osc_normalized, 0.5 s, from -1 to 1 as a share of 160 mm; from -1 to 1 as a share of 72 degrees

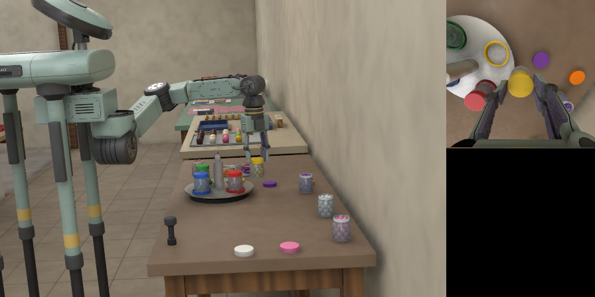R 666 195 121, 1 0 -100, 93 37 1, 47. Base. Camera 599 -1694 539, -2 98 -20, 100 1 -5

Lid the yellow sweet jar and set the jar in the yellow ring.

[-0.430, 0.140, -0.085, -0.004, 0.000, -0.045, 0.37, 0.000, 0.000, 0.000]
